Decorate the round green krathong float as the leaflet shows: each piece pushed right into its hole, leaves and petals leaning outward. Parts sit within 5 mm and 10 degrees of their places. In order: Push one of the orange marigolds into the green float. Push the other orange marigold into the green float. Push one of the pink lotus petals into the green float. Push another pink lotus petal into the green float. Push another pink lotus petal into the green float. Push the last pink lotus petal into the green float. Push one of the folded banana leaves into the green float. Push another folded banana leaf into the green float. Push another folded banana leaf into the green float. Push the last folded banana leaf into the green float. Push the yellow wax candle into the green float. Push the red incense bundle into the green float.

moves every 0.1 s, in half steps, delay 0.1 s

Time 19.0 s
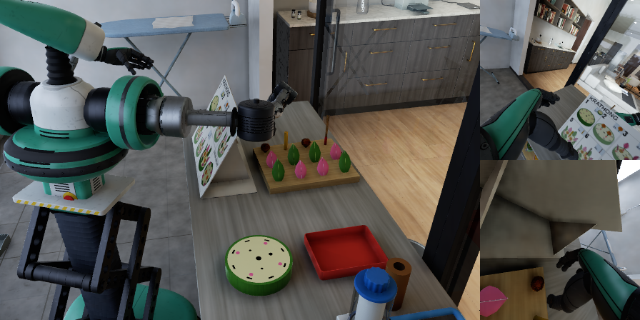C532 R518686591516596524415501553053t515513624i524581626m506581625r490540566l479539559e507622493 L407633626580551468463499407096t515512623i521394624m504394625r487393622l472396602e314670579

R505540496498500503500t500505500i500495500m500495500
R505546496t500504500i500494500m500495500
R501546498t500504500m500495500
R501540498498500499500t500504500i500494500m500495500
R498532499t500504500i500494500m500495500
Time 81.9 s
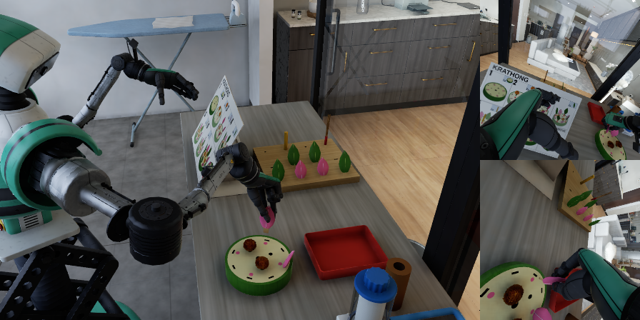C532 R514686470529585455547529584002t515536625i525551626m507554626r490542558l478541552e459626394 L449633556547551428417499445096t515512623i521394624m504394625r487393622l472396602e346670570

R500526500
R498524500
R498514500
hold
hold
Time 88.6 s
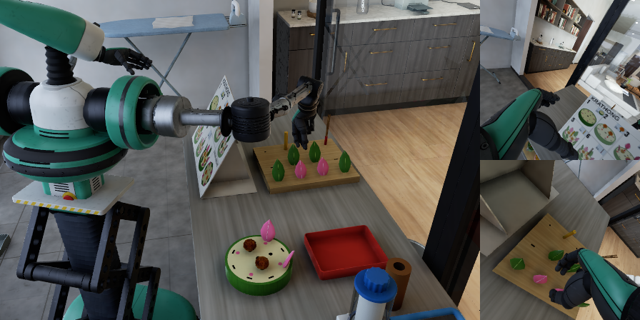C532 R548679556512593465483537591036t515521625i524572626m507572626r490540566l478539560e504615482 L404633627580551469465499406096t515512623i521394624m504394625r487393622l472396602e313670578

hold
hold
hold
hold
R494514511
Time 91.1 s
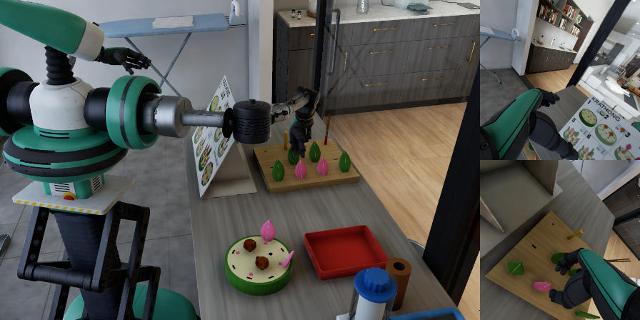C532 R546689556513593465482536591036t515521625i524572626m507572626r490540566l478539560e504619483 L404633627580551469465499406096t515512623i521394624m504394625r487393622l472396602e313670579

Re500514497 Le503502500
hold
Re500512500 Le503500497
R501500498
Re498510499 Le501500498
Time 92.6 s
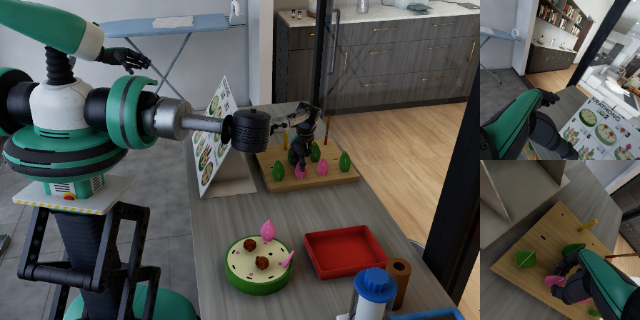C532 R547701550512593465482537591015t515531625i524561626m507561626r490540566l478539560e503623480 L404633627580551469465499406096t515512623i521394624m504394625r487393622l472396602e313670578

Rt500506500i500494500m500494500
Rt500506500i500493500m500494500
Rt500506499i500493499m500494499
Rt500503499i500498499m499498499
Rt500507497i499497498m499497498r500500499l501500499
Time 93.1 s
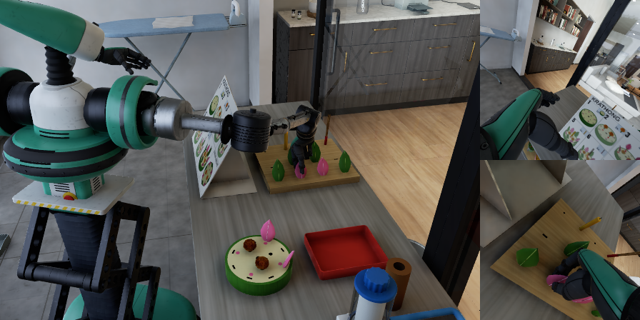C532 R547702550512593465482536591004t515535625i524554626m507555626r490540566l478539560e503623480 L404633627580551469465499406096t515512623i521394624m504394625r487393622l472396602e313670578

Rt501510497r500500497l501500497
Ri499496499m500496498
R500498500r500500497
R500488500r500500497l501500498
R500478500
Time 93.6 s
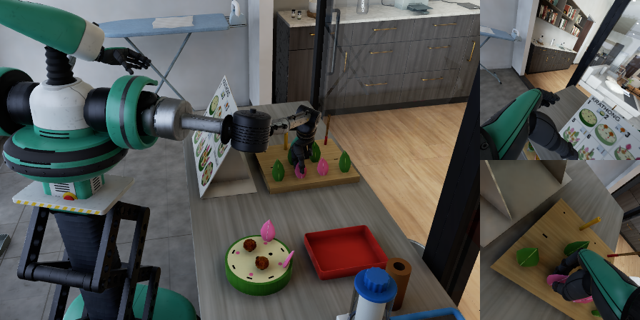C532 R547701550512593465482536591003t515537625i524554626m507555625r490540562l479539556e503623480 L404633627580551469465499406096t515512623i521394624m504394625r487393622l472396602e313670578

R500472500r500500497l500501498
R500466500500502500500r500500497l500500498
R499458502500512500500
R496450502500526500500r500501498l500501498
R492454501502540501500
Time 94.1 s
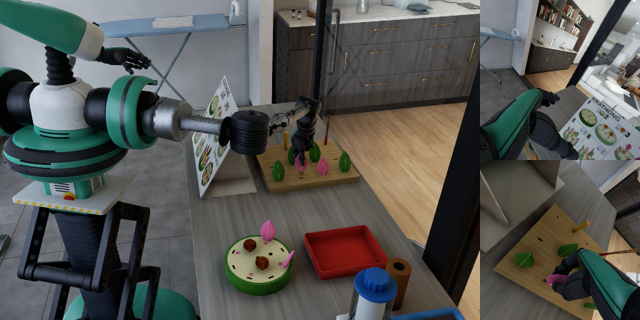C532 R547691550509593465491536593003t515537625i524554626m507555625r490540559l479540553e502623477 L404633627580551469465499406096t515512623i521394624m504394625r487393622l472396602e313670578

R489462501502550501500e493504479
R489468501502552501500i499495498r500502499e493508484 Le494496501
R490472502500552500500
R490476502501554498500
R489480501501554498500
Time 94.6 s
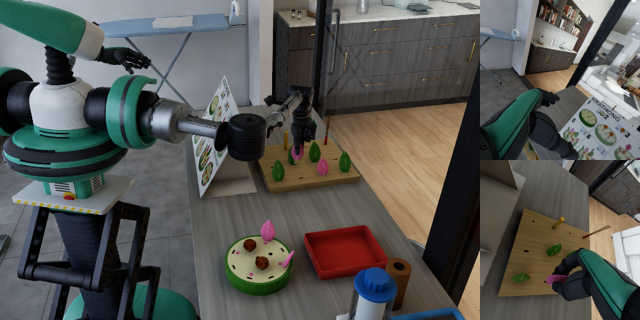C532 R543683551492594465537535586003t515537625i524554626m507555625r490543557l478541552e501623472 L404633627580551469465499406096t515512623i521394624m504394625r487393622l472396602e313670578

R488478503503554500500
R488480503502554501500
R486482502500554500500
R486482502500552500500
R487484500500552500500e503504505
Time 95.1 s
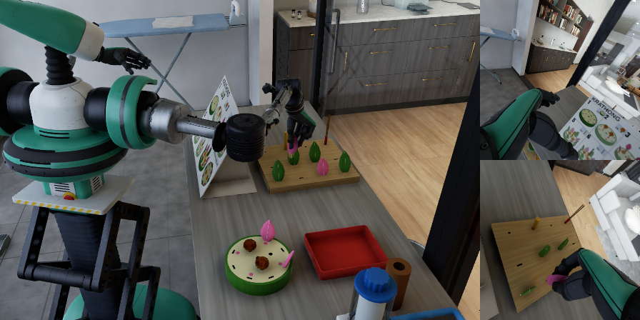C532 R539677552478594474575533558003t515537625i524554626m507555625r490543557l478541552e500622471 L404633627580551469465499406096t515512623i521394624m504394625r487393622l472396602e313670578

R486484502500554500500e503506505
R485484503500554500500
R484486500500554500500
R484486500498552499500
R483486502498552499500
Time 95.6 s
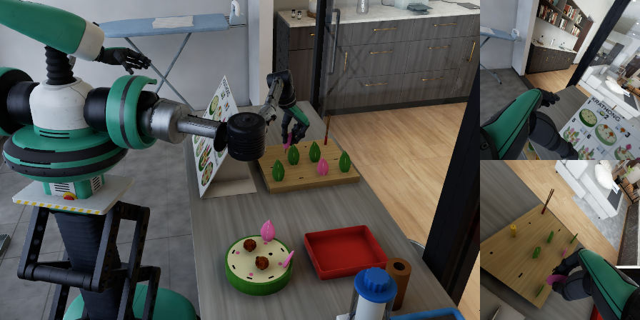C532 R535673552470595488594532514003t515537625i524554626m507555625r490543557l478541552e501622473 L404633627580551469465499406096t515512623i521394624m504394625r487393622l472396602e313670578

R482488503500554500500
R482488501500554500500
R480488502499552502500
R479488501499552502500
R478490502497554500500
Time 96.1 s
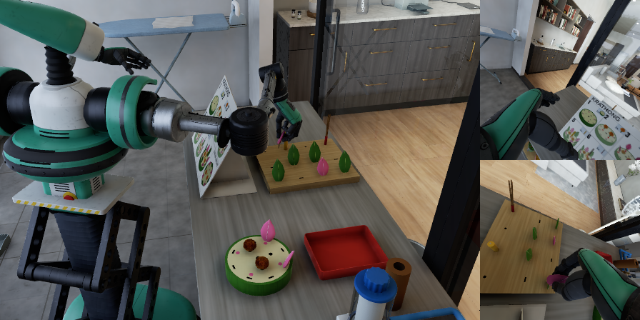C532 R530670554468595503589531466003t515537625i524554626m507555625r490543557l478541552e503621477 L404633627580551469465499406096t515512623i521394624m504394625r487393622l472396602e313670578

R475490503497552500500
R471492505499544502500
R471496505500532500500
R480498502500518500500
hold
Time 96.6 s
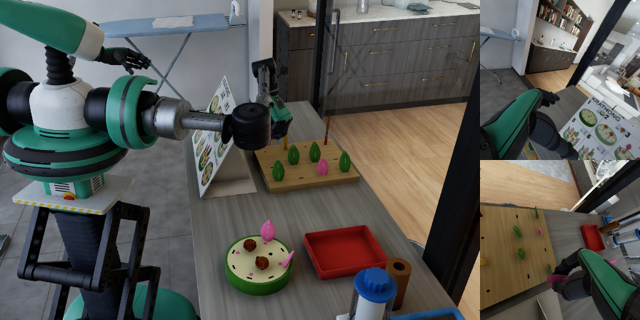C532 R523668555472595513572530437003t515537625i524554626m507555625r490543557l478541552e504620481 L404633627580551469465499406096t515512623i521394624m504394625r487393622l472396602e313670578

hold
hold
B499500497
B495500488
B488500476
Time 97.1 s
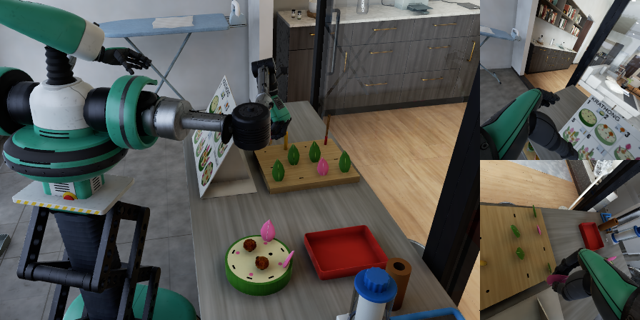C532 R524669552472595513571530436003t515537625i524554626m507555625r490543557l478541552e503620479 L406633626580551468463499407096t515512623i521394624m504394625r487393622l472396602e314670578

R499498494500500500500 B482501463
B478501451
R499498494 B473502442
B470502434
B468503428
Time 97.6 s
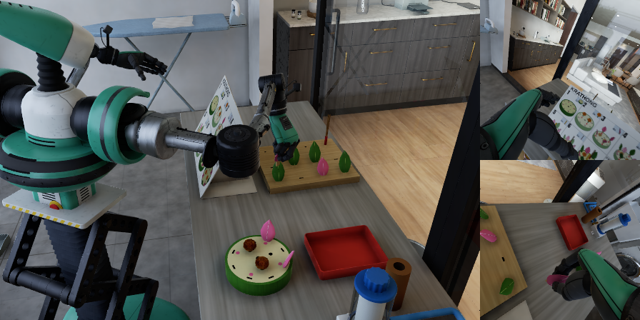C532 R526669511475595518557529423003t515537625i524554626m507555625r490543557l478541552e492620443 L424633605572551453446499416096t515512623i521394624m504394625r487393622l472396602e325670577

B466503426
B465503426
B467502427
B469502432
B472502439
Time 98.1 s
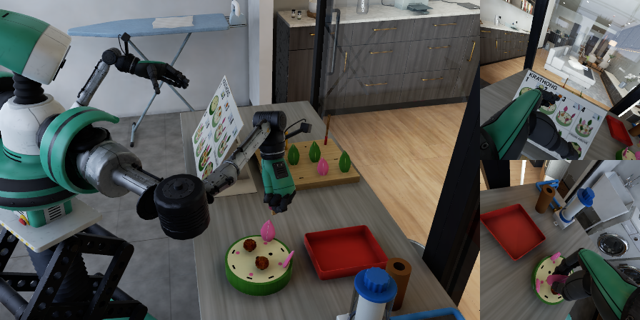C532 R515669453481595525534530411003t515537625i524554626m507555625r490543557l478541552e464620397 L443632571556552435425499434096t515512623i521394624m504394625r487393622l472396602e340670572

B476502448
B481501459
B487500471
B493500485
hold
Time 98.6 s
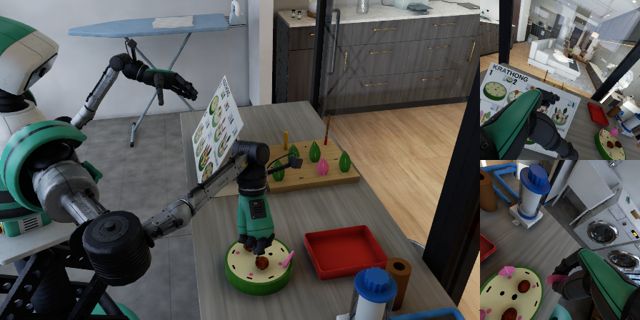C532 R504668426485595527521530407003t515537625i524554626m507555625r490543557l478541552e446620377 L449632553547552428417499444096t515512623i521394624m504394625r487393622l472396602e347670568

hold
hold
hold
hold
hold
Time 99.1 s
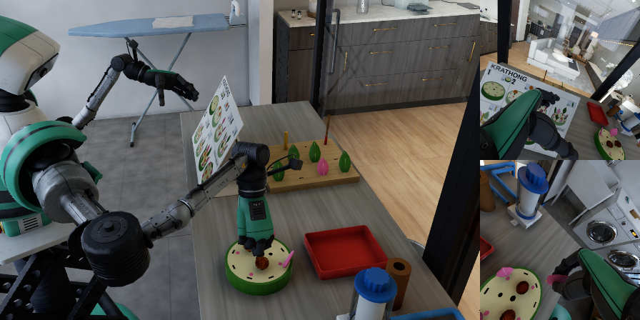C532 R504668426485595527521530407003t515537625i524554626m507555625r490543557l478541552e446620377 L449632553547551428417499445096t515512623i521394624m504394625r487393622l472396602e347670568

hold
hold
R496512506500506500500
R489522511500512500500
R489522513500520500500
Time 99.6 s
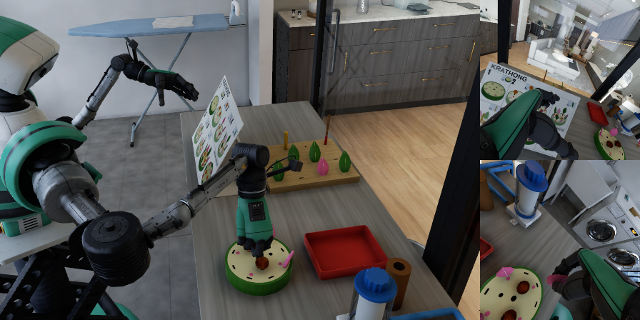C532 R503671427486595527517529406003t515537625i524554626m507555625r490543557l478541552e446620378 L449633554547551428417499444096t515512623i521394624m504394625r487393622l472396602e347670568

R491518514500528500500
R491514512500534502500
R491510510500536502500
R492510508500536502500
R492510508500536502500
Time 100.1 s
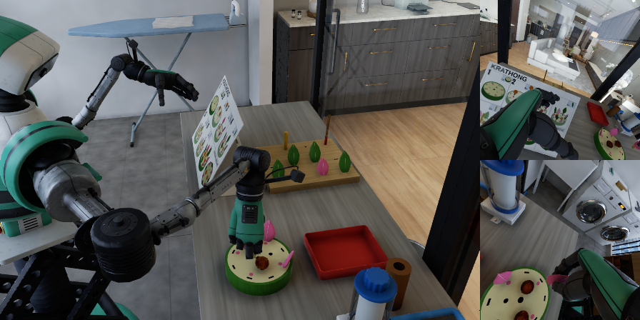C532 R501675430494595530487529405003t515537625i524554626m507555625r490543557l478541552e449620380 L449633554547551428417499444096t515512623i521394624m504394625r487393622l472396602e347670568

R494514506500536502500
R496518504500532500500t502509497
R496528504500524500500
R498534502502514502500
R500522500502506500500
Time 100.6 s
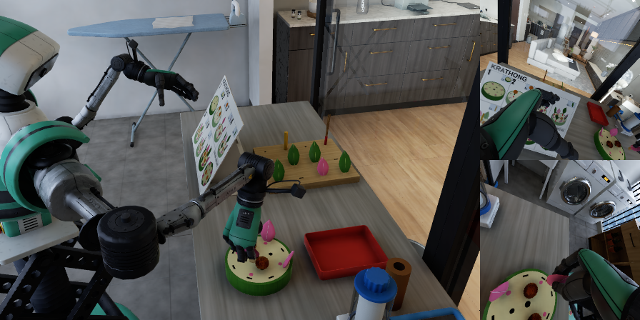C532 R500681432501595530464528411003t515537625i524554626m507555625r490543557l478541552e450620381 L449633554547551428417499444096t515512623i521394624m504394625r487393622l472396602e347670568

R500508500500502500500
R498500500
hold
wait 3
R500500498
hold
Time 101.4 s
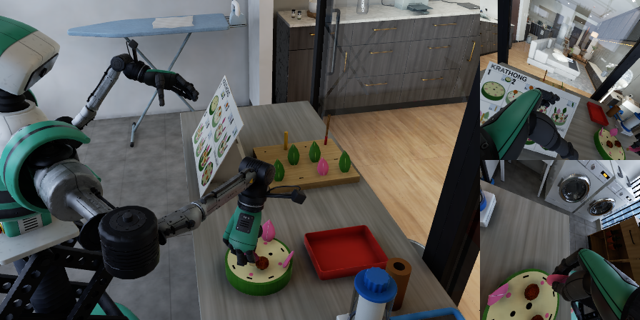C532 R500683431501595530463528412003t515537625i524554626m507555625r490543557l478541552e450620381 L449633554547551428417499444096t515512623i521394624m504394625r487393622l472396602e347670568

hold
R498498500
hold
R496506500
R492518498502498502500
R490528497
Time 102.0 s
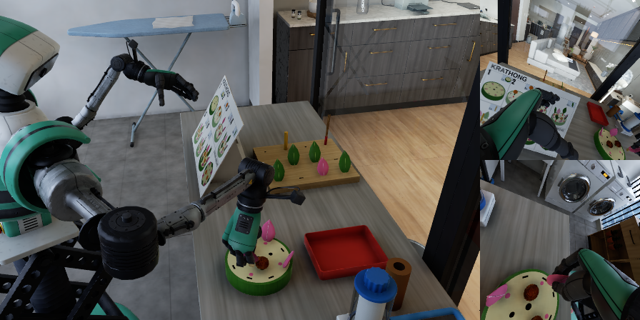C532 R499684431501595530463528411003t515537625i524554626m507555625r490543557l478541552e450620381 L449633554547551428417499444096t515512623i521394624m504394625r487393622l472396602e347670568

R494532498
R496530498500498500500
R498524500
R498516500
hold
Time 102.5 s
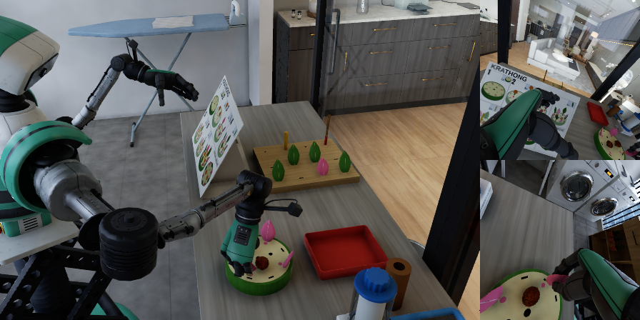C532 R498692431500595530464528411003t515537625i524554626m507555625r490543557l478541552e450621381 L449633554547551428417499444096t515512623i521394624m504394625r487393622l472396602e347670568

hold
hold
R502500500
R502504500498502498500
R500508500
R498508502
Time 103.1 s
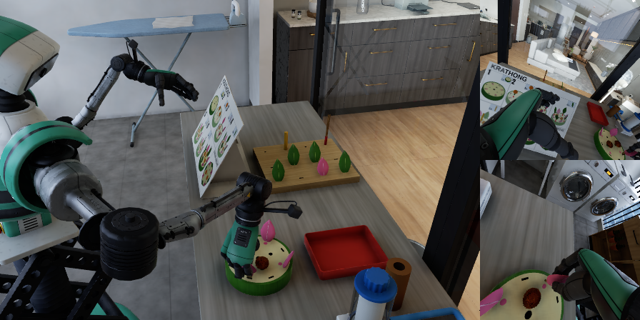C532 R498693431501595530464528411003t515537625i524554626m507555625r490543557l478541552e450621381 L449633554547551428417499444096t515512623i521394624m504394625r487393622l472396602e347670568

hold
R500502500
hold
hold
R500504500502500498500
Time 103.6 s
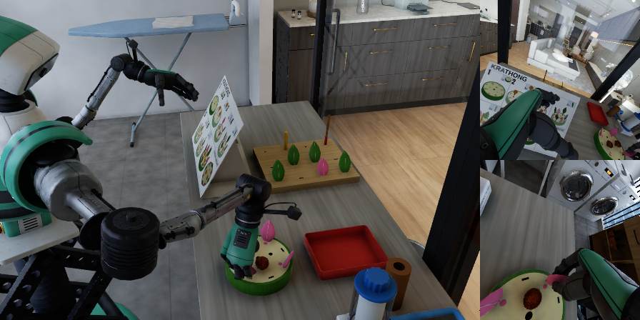C532 R498694431501595530464528411003t516537625i524554626m507555625r490543557l478541552e450621381 L449633554547551428417499444096t515512623i521394624m504394625r487393622l472396602e347670568

R498512500
R498516498
R500516500
R500514500
R500510500
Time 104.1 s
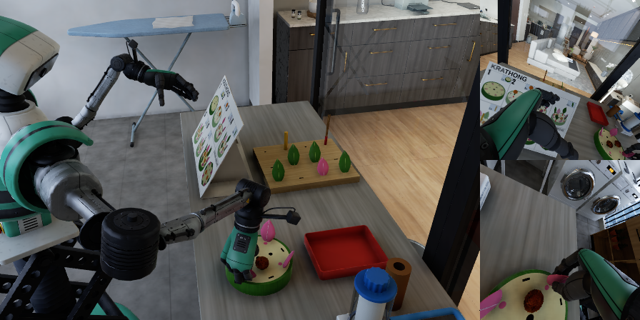C532 R498697431502595530464529411003t516537625i524554626m507555625r490543557l478541552e451621382 L449633554547551428417499444096t515512623i521394624m504394625r487393622l472396602e347670568

R500506500
hold
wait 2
R500498500t501504499i499498499m500498499
R500496500t501500500i500500501m500500501
R500496500t500499500i500501500m500501500
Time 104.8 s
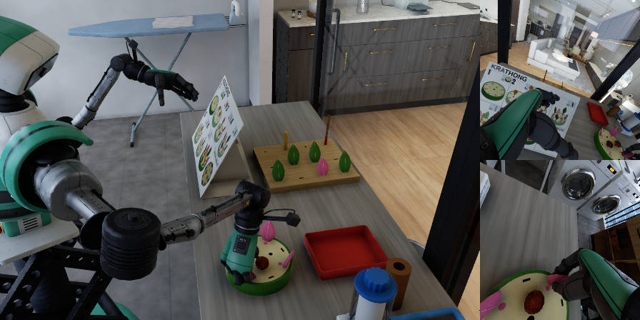C532 R498698431502595531464529411003t516536625i524554626m507555625r490543557l478541552e451621382 L449633554547551428417499444096t515512623i521394624m504394625r487393622l472396602e347670568

R500494498t500498500i500501500m500502500
R498492496t500498500i500502499m500502499
R498488496t500497500i500503500m500503500
R496474492t500493500i500510500m500508500r500499502l500499502
R497460486502496500500t500488500i500514500m500513500l501498503
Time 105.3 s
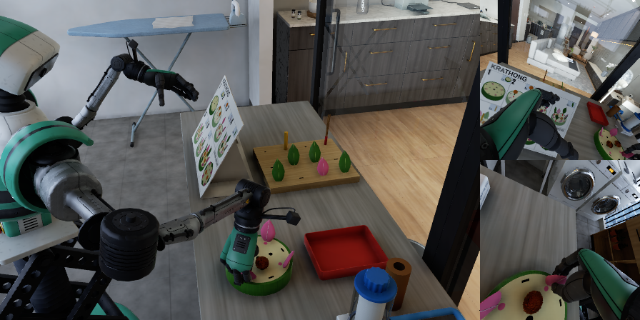C532 R498695430502595531464529411010t515533625i524557626m507558625r490543557l478541552e449621380 L449633554547551428417499444096t515512623i521394624m504394625r487393622l472396602e347670568

R505460482502478500500i500514500m500513500r500497504l500499505
R515470481500458500500r500499506
R521480483500448502500i499504500l500500503
R525486485500444502500e496504496
R527488485500444502500r500500502l500500502e496504496
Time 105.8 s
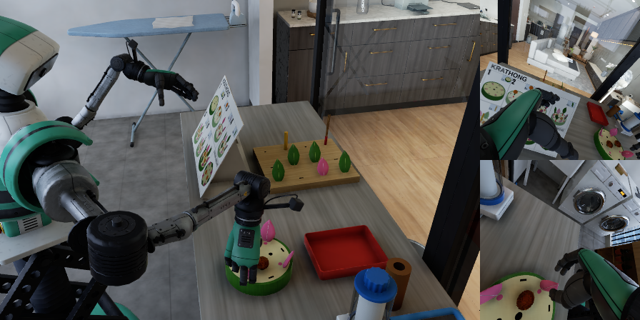C532 R501687425491595531493530405035t515522625i524572626m507572625r490541564l478539558e446620378 L449633554547551428417499444096t515512623i521394624m504394625r487393622l472396602e347670568

R525490485500444502500l500500501e498502496
R525490487500442502500e498498496
R525492487500442502500e498500498
R525492489500444500500e496500496
R525494489498444500500e496502496
